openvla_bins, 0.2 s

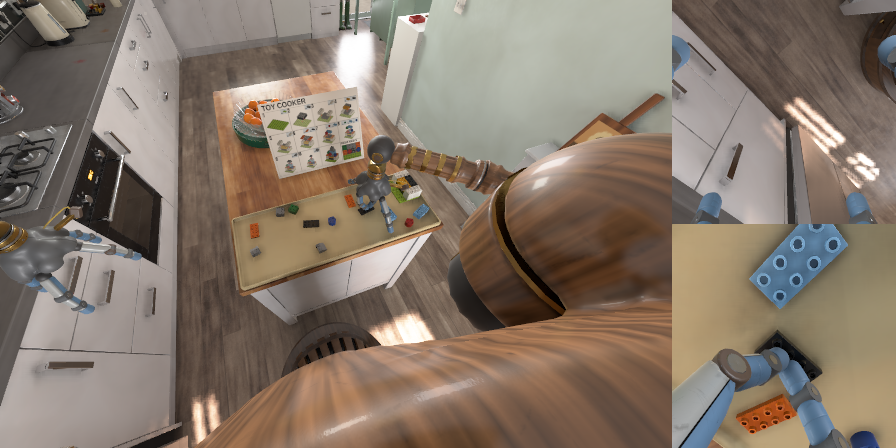R 132 -75 909, -1 52 85, -86 43 -27, 0, tips 0 -8 179, 141 0 162, 0 8 179, -138 0 164. L -684 132 626, 0 53 85, 91 -35 22, 195, tips 0 110 179, 110 0 179, 0 -110 179, -110 0 179. Camera 766, 0 -53 -85

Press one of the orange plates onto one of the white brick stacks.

128 140 121 128 128 128 0 128 128 128 128 128 128 128 128 128 128 128 128 128 128 128 128 128 128 255 128 128 128 128 128 128 128 128 128 128 128 128
